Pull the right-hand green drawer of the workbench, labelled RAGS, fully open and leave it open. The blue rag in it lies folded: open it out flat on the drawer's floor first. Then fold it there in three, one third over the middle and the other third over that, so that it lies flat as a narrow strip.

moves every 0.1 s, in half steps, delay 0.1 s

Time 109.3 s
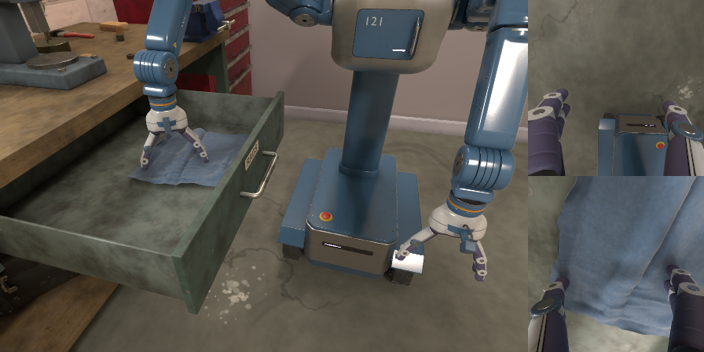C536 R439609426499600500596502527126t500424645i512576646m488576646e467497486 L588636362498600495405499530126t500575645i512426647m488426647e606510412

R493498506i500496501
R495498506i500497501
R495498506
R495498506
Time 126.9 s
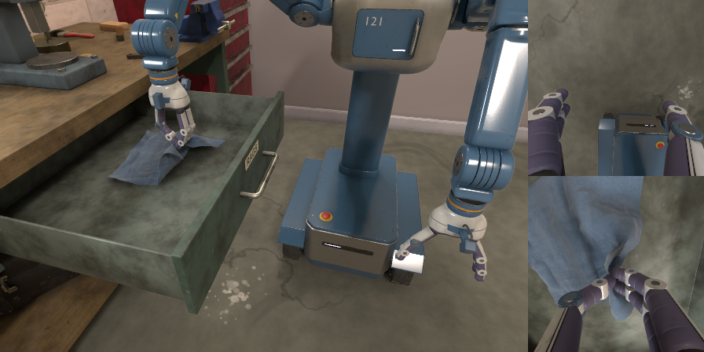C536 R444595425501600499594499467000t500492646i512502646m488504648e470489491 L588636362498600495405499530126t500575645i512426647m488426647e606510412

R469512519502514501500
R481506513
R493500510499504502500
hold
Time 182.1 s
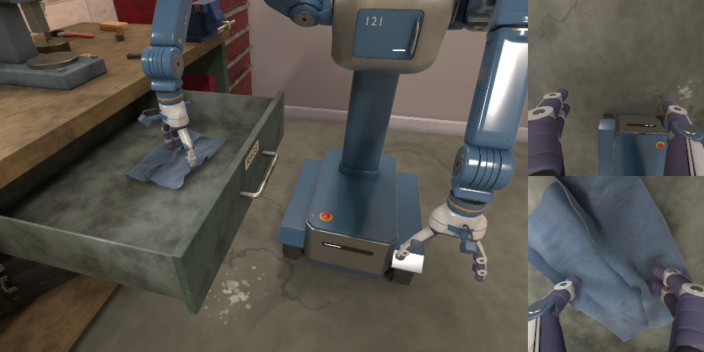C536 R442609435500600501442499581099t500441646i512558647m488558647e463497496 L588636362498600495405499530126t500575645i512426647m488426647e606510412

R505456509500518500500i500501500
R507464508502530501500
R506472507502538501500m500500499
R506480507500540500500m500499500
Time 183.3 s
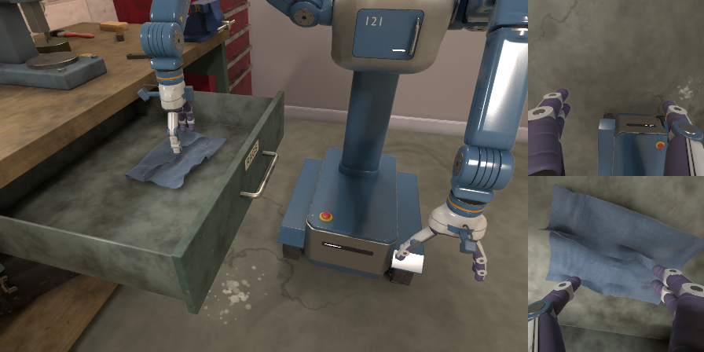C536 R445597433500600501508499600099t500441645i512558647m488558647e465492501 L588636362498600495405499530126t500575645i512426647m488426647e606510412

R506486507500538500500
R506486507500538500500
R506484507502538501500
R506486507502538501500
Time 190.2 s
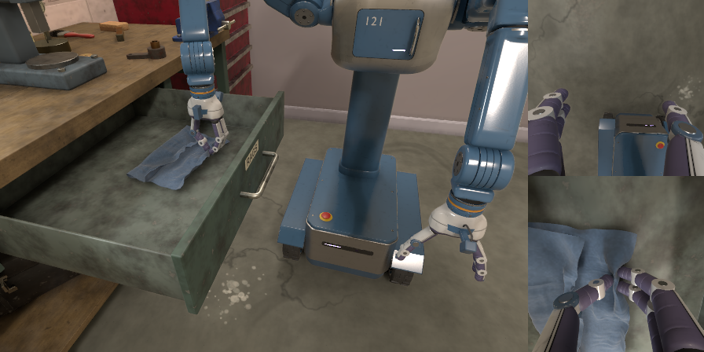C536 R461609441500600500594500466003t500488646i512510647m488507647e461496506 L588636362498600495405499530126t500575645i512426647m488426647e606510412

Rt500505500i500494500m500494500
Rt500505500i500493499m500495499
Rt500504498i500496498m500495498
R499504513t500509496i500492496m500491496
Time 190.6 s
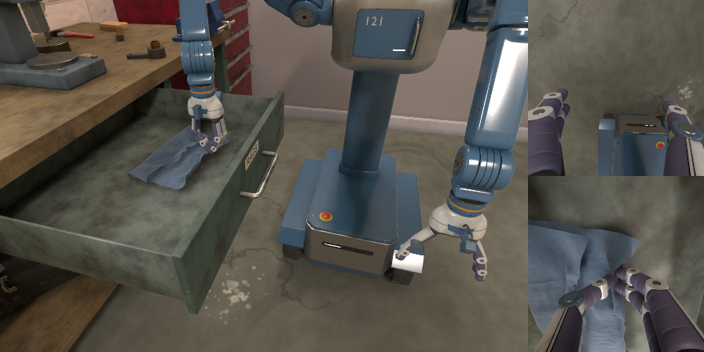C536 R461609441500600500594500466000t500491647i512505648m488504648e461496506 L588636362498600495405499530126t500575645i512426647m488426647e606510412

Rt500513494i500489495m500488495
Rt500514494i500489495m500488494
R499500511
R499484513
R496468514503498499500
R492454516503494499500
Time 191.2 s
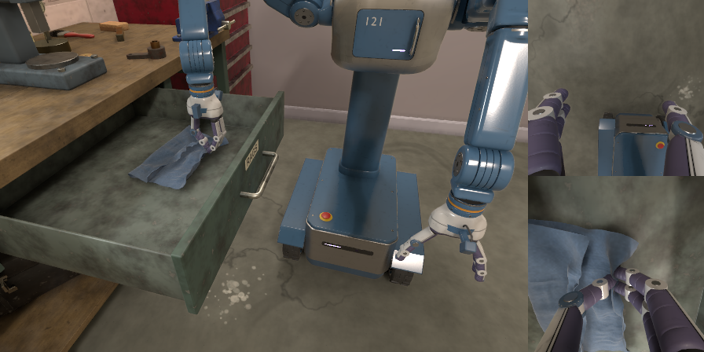C536 R460607442500600500594500466000t500492646i512504647m488503648e461496508 L588636362498600496405499530126t500575645i512426647m488426647e606510412

R490452517503492499500
R492466516501494498500
hold
hold
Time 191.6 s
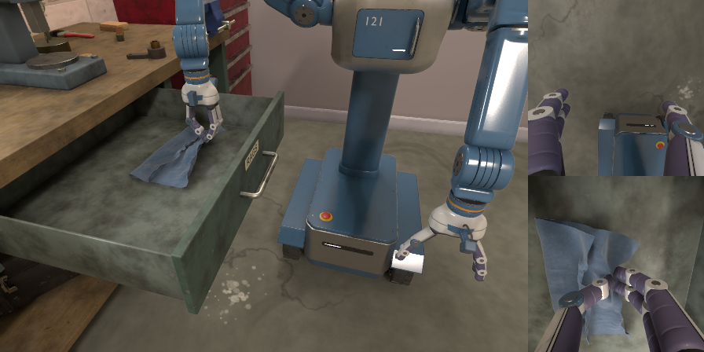C536 R459600442501600500596500470000t500492646i512504647m488503648e460496513 L588636362498600495405499530126t500575645i512426647m488426647e606510412

hold
hold
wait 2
R497496512
R481486518500496500500
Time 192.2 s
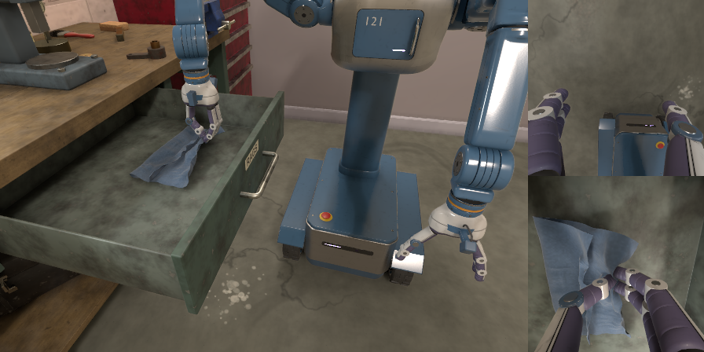C536 R459600442501600501596500470000t500492646i512504647m488503648e460496513 L588636362498600495405499530126t500575645i512426647m488426647e606510412

R462478526500492500500
R440478534500488500500
R429488535502486501500
R429500535503486499500
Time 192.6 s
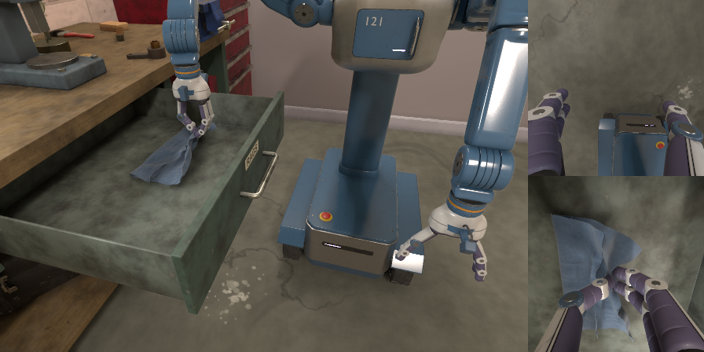C536 R449597445500600500597500477000t500492646i512504647m488503648e456505522 L588636362498600495405499530126t500575645i512426647m488426647e606510412

R438512533502488501500
R455518530500490500500
R468518527500492500500
R484510521
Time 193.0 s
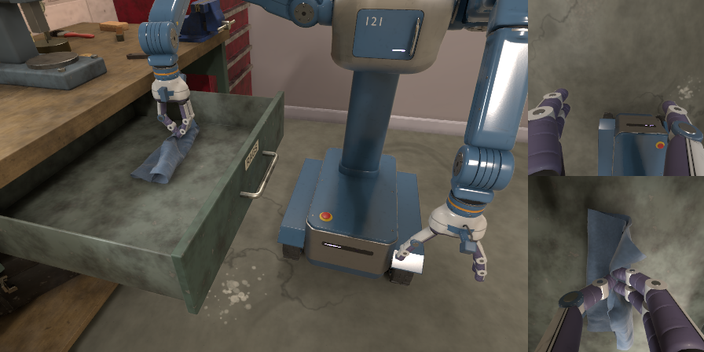C536 R439600448501600501599499484000t500492646i512504647m488503648e455511525 L588636362498600495405499530126t500575645i512426647m488426647e606510412

hold
R503494517
hold
R502496519
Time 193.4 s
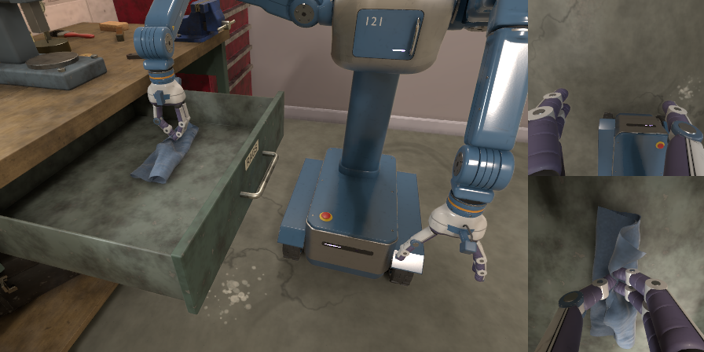C536 R436602449501600501599499486000t500492646i512504647m488503648e454512524 L588636362498600495405499530126t500575645i512426647m488426647e606510412

R495502520500492500500
R486506522500484500500
R481508522500480500500
R483506523500482500500
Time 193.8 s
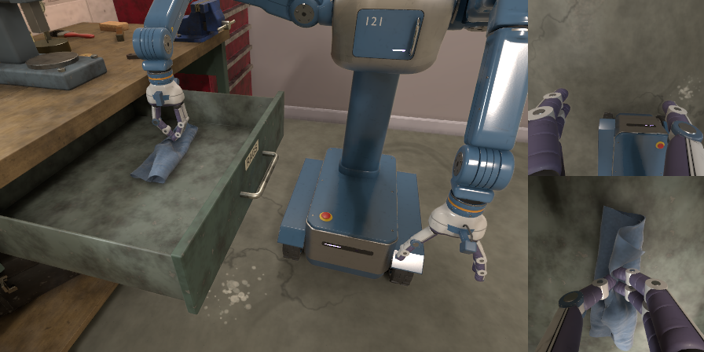C536 R434603449500600501600500493000t500492646i512504647m488503648e454513524 L588636362498600495405499530126t500575645i512426647m488426647e606510412

R491502520
hold
hold
hold
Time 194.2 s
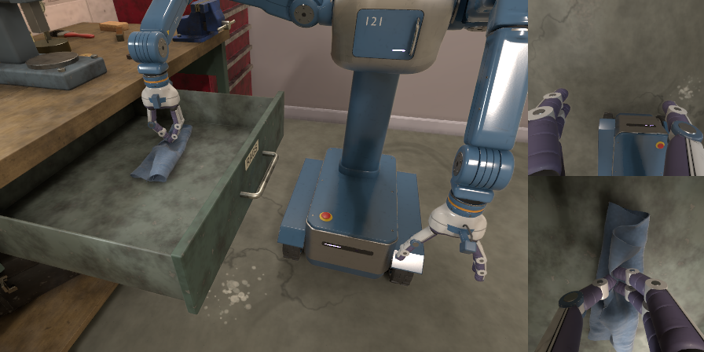C536 R431605450500600501600500500000t500492646i512504647m488503648e454513524 L588636362498600495405499530126t500575645i512426647m488426647e606510412

hold
hold
R505494518
hold
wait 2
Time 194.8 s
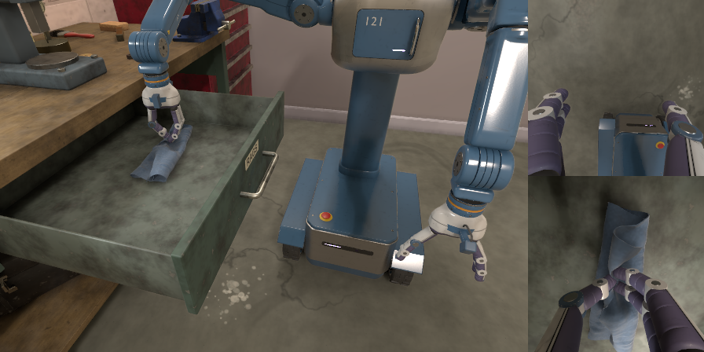C536 R432605450500600501600500499000t500492646i512504647m488503648e454514525 L588636362498600495405499530126t500575645i512426647m488426647e606510412

hold
Rt500511495i500492496m500491496
Rt500502497i500501498m500501498
Rt500492499i500511499m500512499
Rt500488500i500514500m500516499
Rt500488501i500514501m500515500
Rt500494500i500507500m500508500
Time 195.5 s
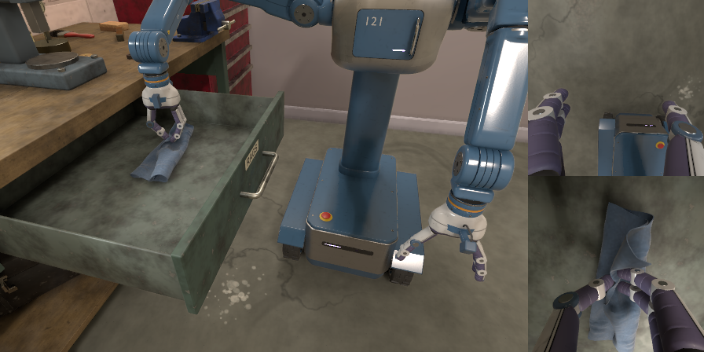C536 R432605450500600501600500499014t500483645i512514646m488514646e454514525 L588636362498600495405499530126t500575645i512426647m488426647e606510412

Rt500498500
hold
hold
hold
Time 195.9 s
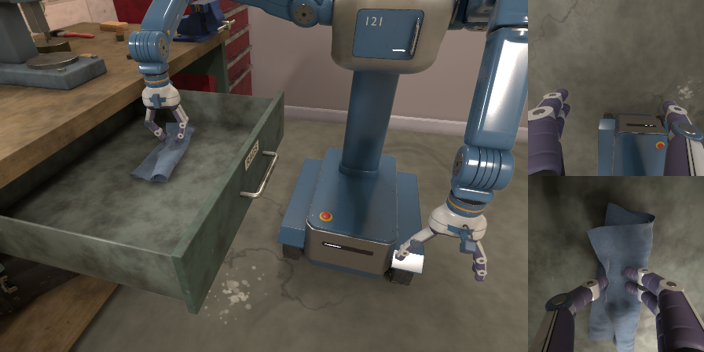C536 R432605450500600501600500499022t500480645i512519646m488519646e454514525 L588636362498600495405499530126t500575645i512426647m488426647e606510412

R503488517
R503480517
R505472518
R505470518
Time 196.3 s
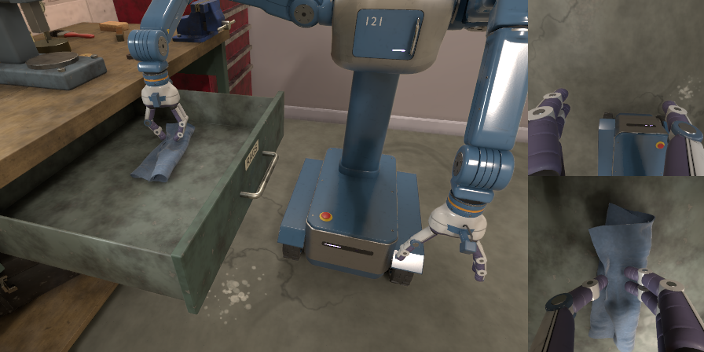C536 R432603450500600501600500499022t500480645i512519646m488519646e454514526 L588636362498600495405499530126t500575645i512426647m488426647e606510412

R505472518
R504472520
R504478520
hold
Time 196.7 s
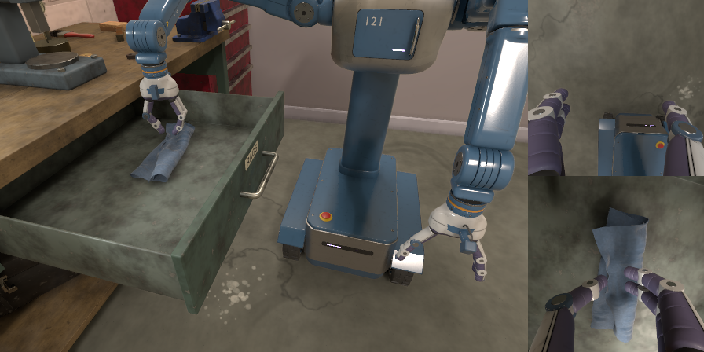C536 R432598450500600500600500499022t500480645i512519646m488519646e454514528 L588636362498600495405499530126t500575645i512426647m488426647e606510412

hold
hold
hold
R511486509t500494500i500507500m500506500
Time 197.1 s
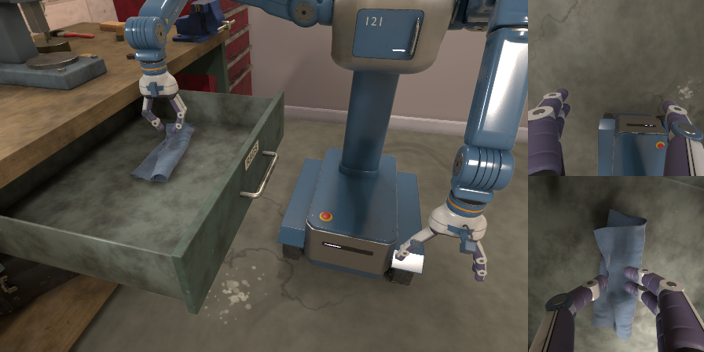C536 R432597450500600501600500499022t500480645i512519646m488519646e454514528 L588636362498600495405499530126t500575645i512426647m488426647e606510412

R517476501501504498500t500482500i500519500m500518500
R520472496500506500500t500471500i500529500m500529500
R520474496500506500500t500468500i500532500m500532500
R520476496500504500500
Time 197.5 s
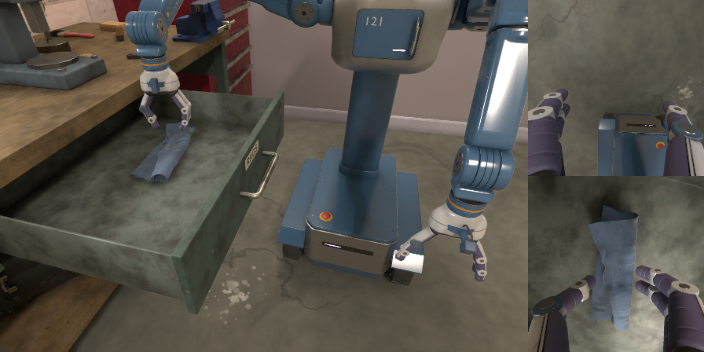C536 R434593447500600501600500497066t500457646i512541647m488541647e456508524 L588636362498600495405499530126t500575645i512426647m488426647e606510412

R520476494500504500500
R519474493498506499500
R519474493499506497500
R519474493501506498500
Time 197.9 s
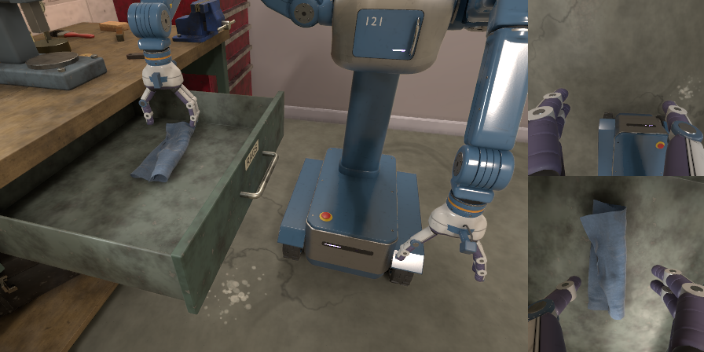C536 R438588443500600500600500493099t500441646i512557647m488557647e459499519 L588636362498600495405499530126t500575645i512426647m488426647e606510412

R517474492500504500500
R518476490500504500500
R516478494498504499500
R511486501
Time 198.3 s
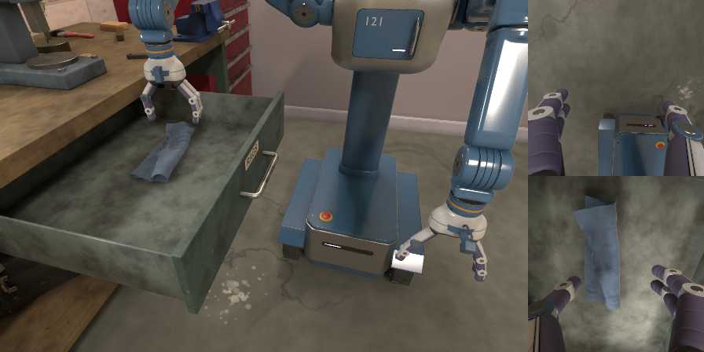C536 R441584439500600501600500490099t500441646i512558647m488558647e462493514 L588636362498600495405499530126t500575645i512426647m488426647e606510412

R506492507
R502496510501502498500
hold
hold
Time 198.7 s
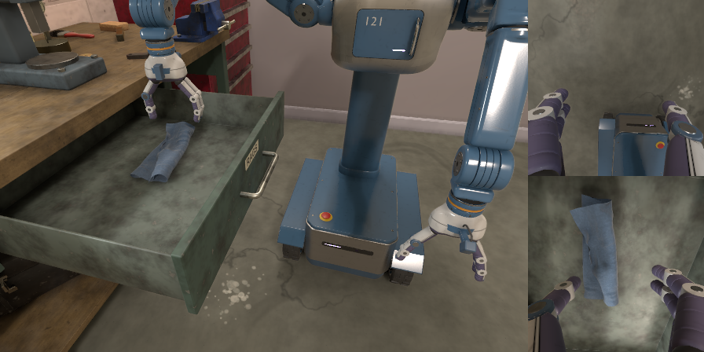C536 R442583438500600500599500489099t500441646i512558647m488558647e463492514 L588636362498600495405499530126t500575645i512426647m488426647e606510412

R497502505500488500500t500507500i500494500m500494500
R496508500500476500500t500513500i500488500m500488500
R495512496500466500500i500488500m500488500
R494514493500464500500i500488500m500488500
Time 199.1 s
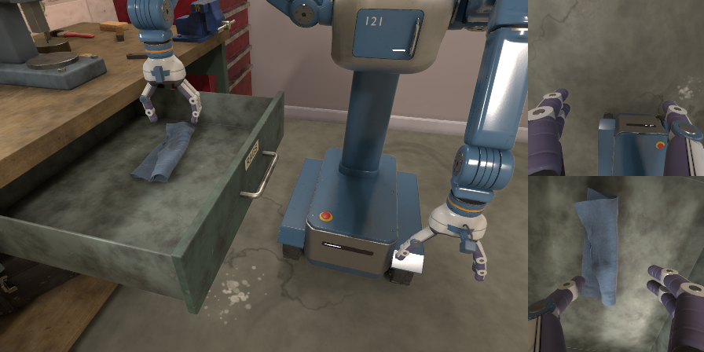C536 R441585437500600500600500500082t500450646i512550647m488550647e463492512 L588636362498600495405499530126t500575645i512426647m488426647e606510412

R493514490500462500500t500503500i500488500m500488500
R493514490500460500500t500504500i500488500m500488500
R493514490500460500500t500506500i500488500m500488500
R495512491500462500500t500508500i500489500m500489500
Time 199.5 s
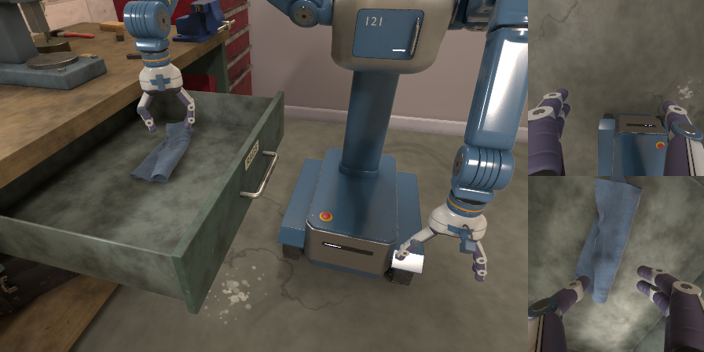C536 R439588433500600501595499532060t500457646i512534647m488534647e465490503 L588636362498600495405499530126t500575645i512426647m488426647e606510412

R493512490500462500500t500511500i500495500m500495500
R493514490500460500500t500512500i500495500m500495500
R493514490500462500500t500501500i500499500m500498500
R495514491500462500500t500508498i500491498m500491498
